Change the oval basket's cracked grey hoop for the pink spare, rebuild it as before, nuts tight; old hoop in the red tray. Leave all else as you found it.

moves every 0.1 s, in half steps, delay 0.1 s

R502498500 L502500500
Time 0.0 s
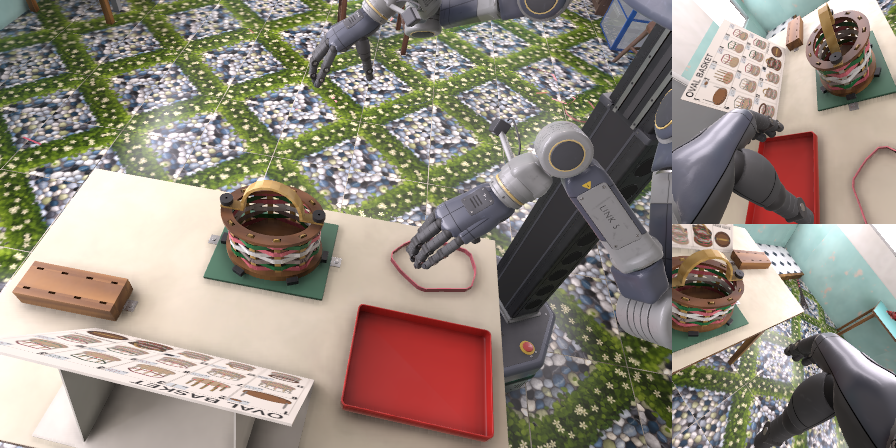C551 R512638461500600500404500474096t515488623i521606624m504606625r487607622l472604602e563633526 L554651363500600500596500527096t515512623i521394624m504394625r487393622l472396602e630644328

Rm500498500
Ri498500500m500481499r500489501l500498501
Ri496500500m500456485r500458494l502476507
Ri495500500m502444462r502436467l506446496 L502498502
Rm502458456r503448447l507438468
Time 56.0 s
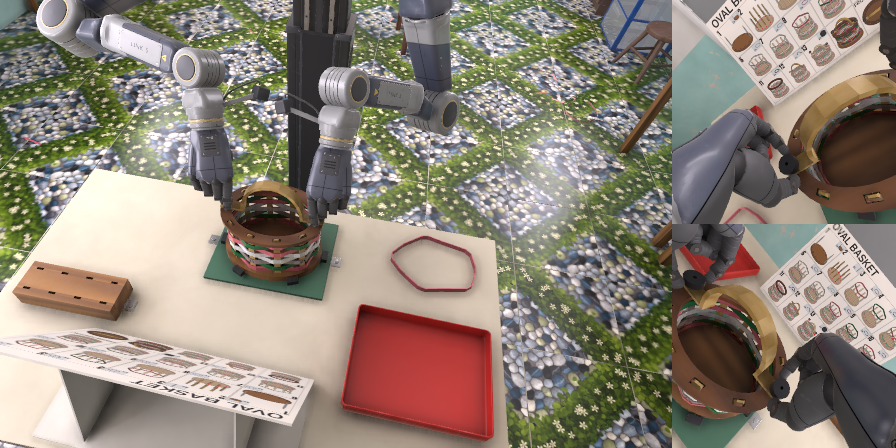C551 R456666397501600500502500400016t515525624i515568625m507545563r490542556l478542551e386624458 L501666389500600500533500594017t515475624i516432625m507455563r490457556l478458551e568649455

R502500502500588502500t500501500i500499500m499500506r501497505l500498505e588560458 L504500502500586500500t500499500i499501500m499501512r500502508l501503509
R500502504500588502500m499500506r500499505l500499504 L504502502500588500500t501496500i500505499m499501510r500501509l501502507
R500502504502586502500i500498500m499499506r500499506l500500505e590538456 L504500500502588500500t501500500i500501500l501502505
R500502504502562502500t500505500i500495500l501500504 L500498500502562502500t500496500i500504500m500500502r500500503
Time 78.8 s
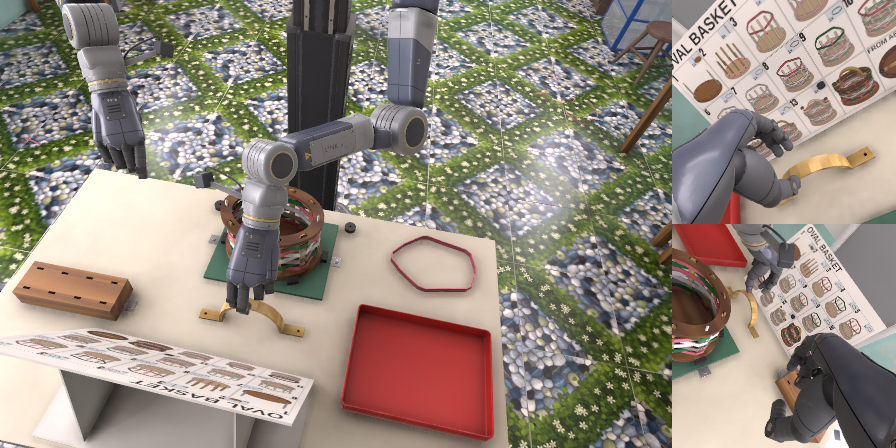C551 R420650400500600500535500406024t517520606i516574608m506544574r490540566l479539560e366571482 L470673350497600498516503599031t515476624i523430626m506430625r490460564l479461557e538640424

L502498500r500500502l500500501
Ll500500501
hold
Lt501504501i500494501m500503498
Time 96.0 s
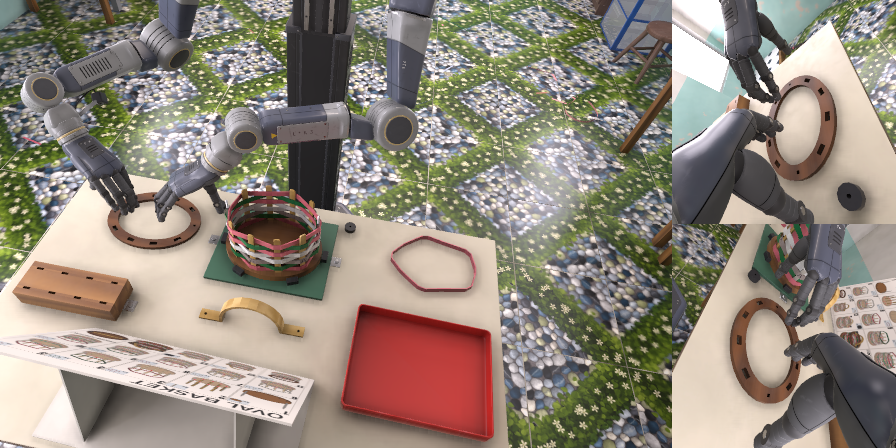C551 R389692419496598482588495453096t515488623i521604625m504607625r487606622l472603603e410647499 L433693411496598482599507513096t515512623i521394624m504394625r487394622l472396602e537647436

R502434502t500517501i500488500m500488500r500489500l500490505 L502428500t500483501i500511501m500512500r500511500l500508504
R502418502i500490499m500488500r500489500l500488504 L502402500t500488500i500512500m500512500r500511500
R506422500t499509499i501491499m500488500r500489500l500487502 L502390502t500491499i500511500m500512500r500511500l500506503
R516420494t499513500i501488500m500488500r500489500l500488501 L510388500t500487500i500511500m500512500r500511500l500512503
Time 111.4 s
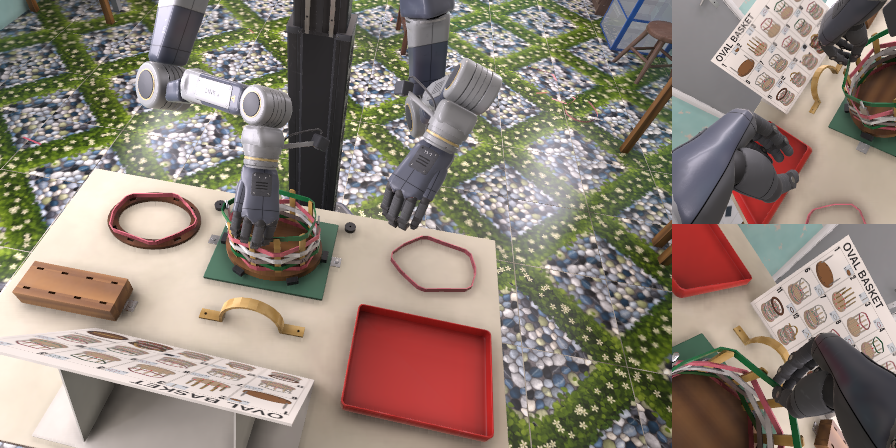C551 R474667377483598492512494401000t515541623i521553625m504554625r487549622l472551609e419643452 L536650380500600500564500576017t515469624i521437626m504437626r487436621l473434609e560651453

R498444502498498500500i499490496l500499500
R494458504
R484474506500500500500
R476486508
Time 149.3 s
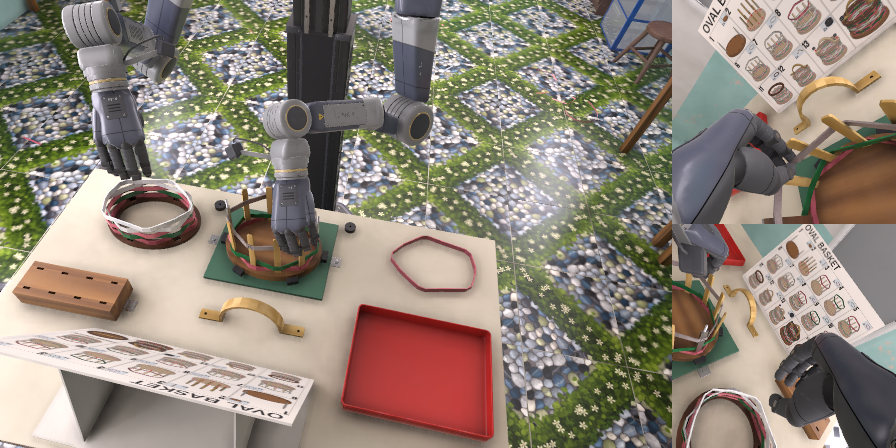C551 R420650400500600500533500406017t515531624i521563626m504563625r487563621l472566609e405646485 L489674377518598492505507600000t515460624i522448626m503448625r487453621l472451610e546651445

L502458500e500490472
L502458502
L502458502
L502458502
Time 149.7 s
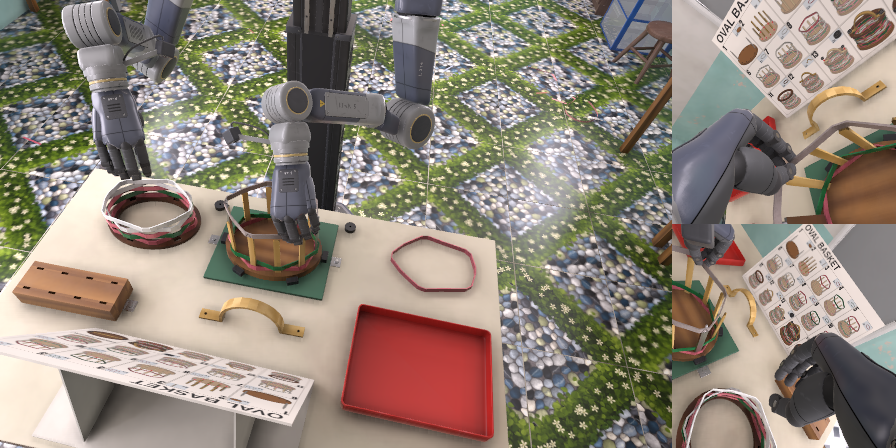C551 R420650400500600500533500406017t515531624i521563626m504563625r487563621l472566609e405646485 L489667377518598492505507600000t515460624i522448626m503448625r487453621l472451610e546650441

L502464502
L504468500
L510474494
L514482488
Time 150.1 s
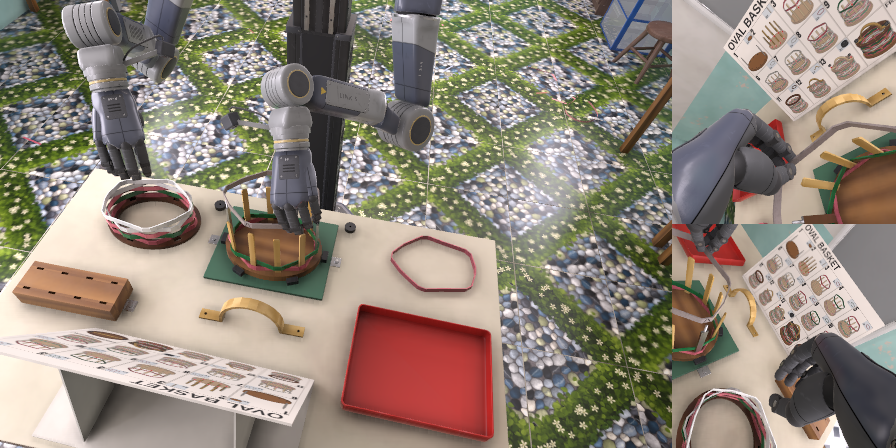C551 R420650400500600500533500406017t515531624i521563626m504563625r487563621l472566609e405646485 L490659377518598492505507600000t515460624i522448626m503448625r487453621l472451610e545647436

L520490484
L526496478
L544498462
L562500446
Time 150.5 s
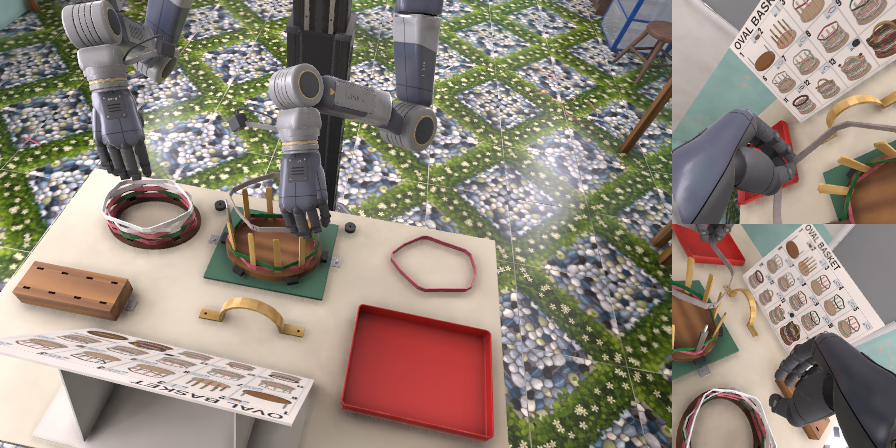C551 R420650400500600500533500406017t515531624i521563626m504563625r487563621l472566609e405646485 L496657371518598492505507600000t515460624i522448626m503448625r487453621l472451610e547647436

L574500434e532496496
L580498428
L584498426500502500500
L582498428
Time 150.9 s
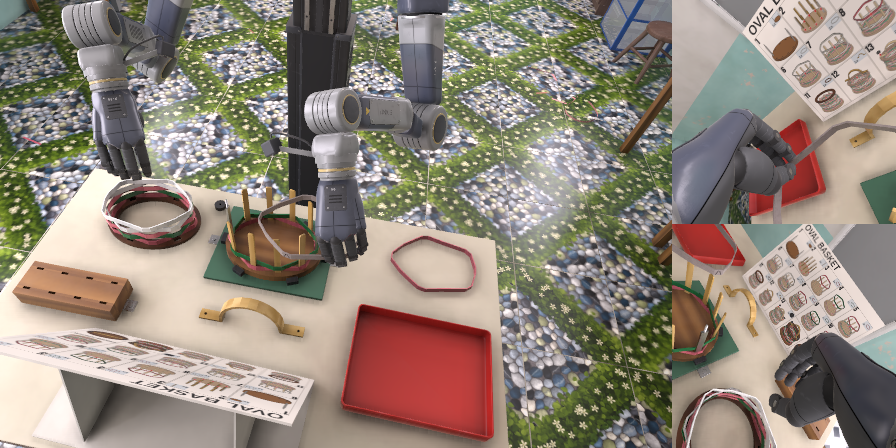C551 R420650400500600500533500406017t515531624i521563626m504563625r487563621l472566609e405646485 L510657357518598493505506600000t515460624i522448626m503448625r487453621l472451610e552646435

L582498426
L582498426498500500500
L582498428
L580498428
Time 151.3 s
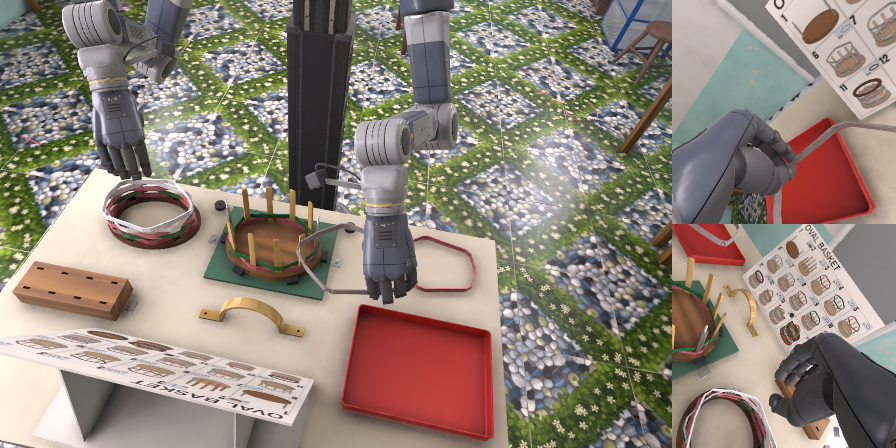C551 R420650400500600500533500406017t515531624i521563626m504563625r487563621l472566609e405646485 L530657339518598493506506600000t515460624i522448626m503448625r487453621l472451610e559642429

L580498426498502500500e530470466
L580500428e530466464
L580514430
L572530434
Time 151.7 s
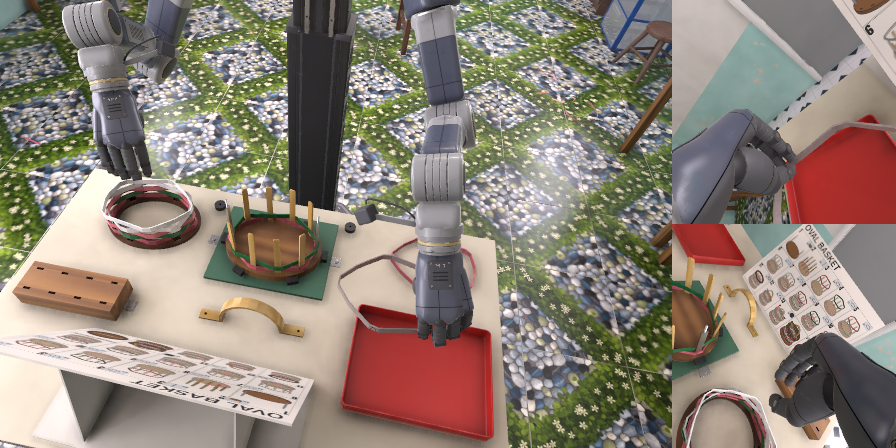C551 R420650400500600500533500406017t515531624i521563626m504563625r487563621l472566609e405646485 L545658324518598492507507600000t515460624i522448626m503448625r487453621l472451610e563637424

L552560452
L532588472
L512606490
L502608500
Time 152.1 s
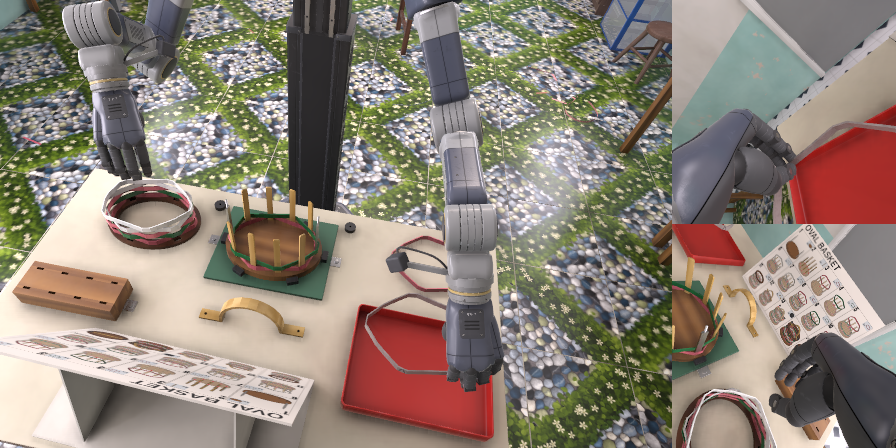C551 R420650400500600500533500406017t515531624i521563626m504563625r487563621l472566609e405646485 L556676314518598492507507600000t515460624i522448626m503448625r487453621l472451610e564634421

L496598504
L496580504
L498546504
hold
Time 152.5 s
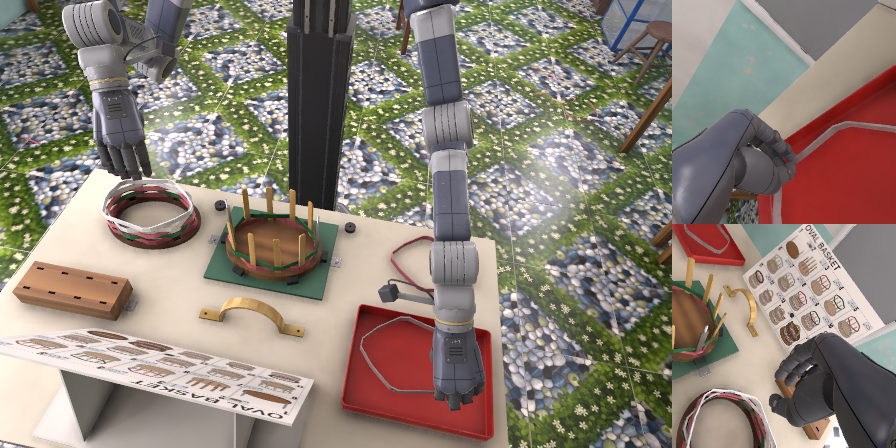C551 R420650400500600500533500406017t515531624i521563626m504563625r487563621l472566609e405646485 L556693314518598492507507600000t515460624i522448626m503448625r487453621l472451610e561636422

hold
hold
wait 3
L498496502i498509496m501505497
hold
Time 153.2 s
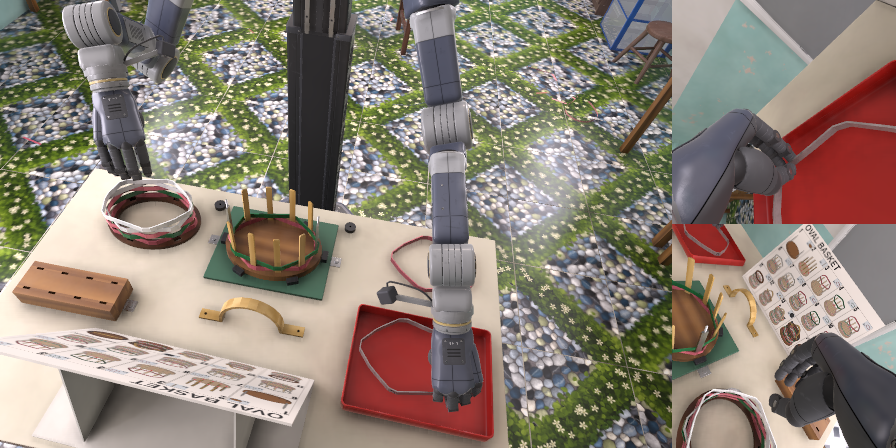C551 R420650400500600500533500406017t515531624i521563626m504563625r487563621l472566609e405646485 L556693314518598492507507600000t515461624i521448626m504448625r487453621l472451610e561636422

hold
hold
L506516506502498502500i500508497m500504498
L510532510502494504500
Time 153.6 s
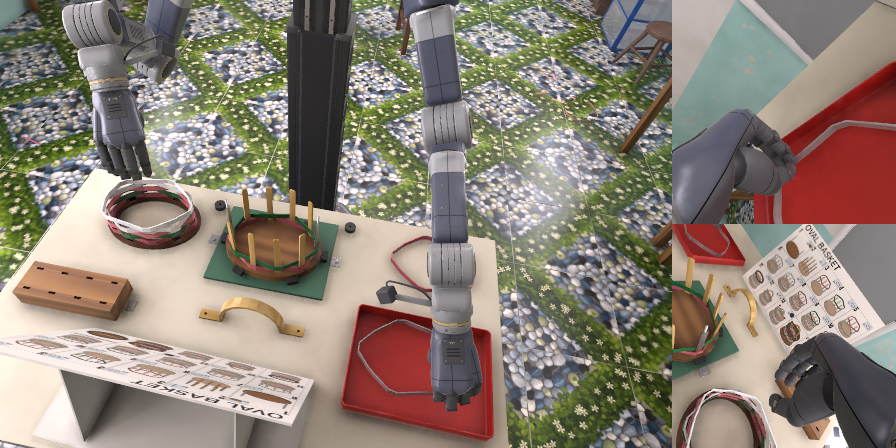C551 R420650400500600500533500406017t515531624i521563626m504563625r487563621l472566609e405646485 L556694315517598493506506600000t515461624i520448625m504449625r487453621l472451610e561636422

L506530508
L502520504t500491497i500506498m501503499
L502510502t500497499i500502499m500501499
Lt500501500i500499500m500499500r500499500l500499500
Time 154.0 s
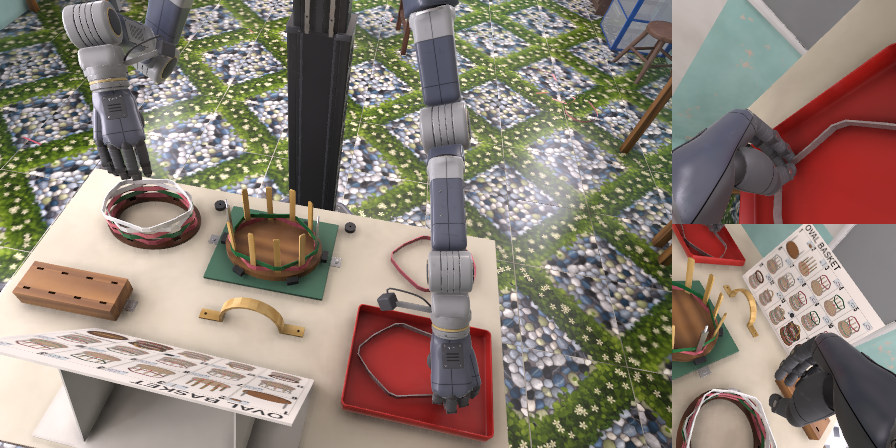C551 R420650400500600500533500406017t515531624i521563626m504563625r487563621l472566609e405646485 L557699315516598493504506600000t515461624i521448626m504448625r487453621l472451610e560636422

Lt500502500i499498500m500498500r500497500l500497500
Lt500503500i499497500m500497500r500496500l500496500
Lt500503500i500497500m500497500r500496500l500496500
Li500496500m500496500r500496500l500496500
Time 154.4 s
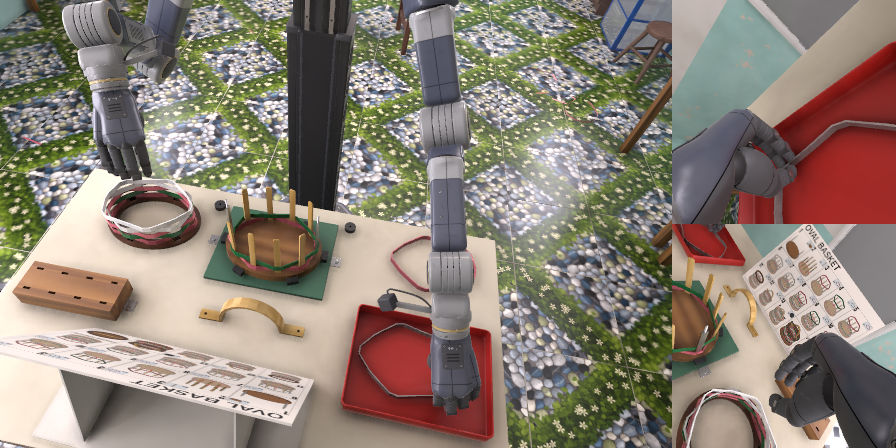C551 R420650400500600500533500406017t515531624i521563626m504563625r487563621l472566609e405646485 L557699315516598493504506600004t515464624i520445626m504445625r487450621l472448609e560636422

Lt500501500r500491500l500493500
L500494502t500502500i500495500m500495500r500490500l500490500
L500476504t500504500i500494500m500494500r500490500
L500456504l500493500e514498502
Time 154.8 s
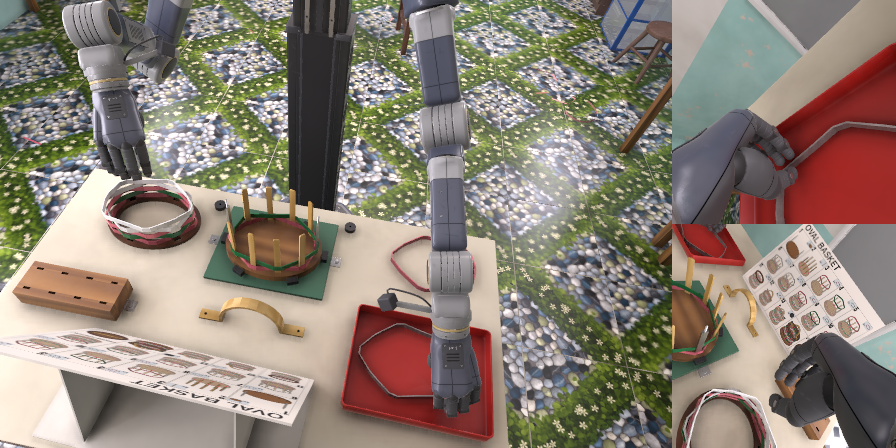C551 R420650400500600500533500406017t515531624i521563626m504563625r487563621l472566609e405646485 L557697316516598493504506600012t515466624i520439626m504440625r487439621l472438609e561637422

L500446502
L500450504500500502500
L504458510i501500500
L506468518
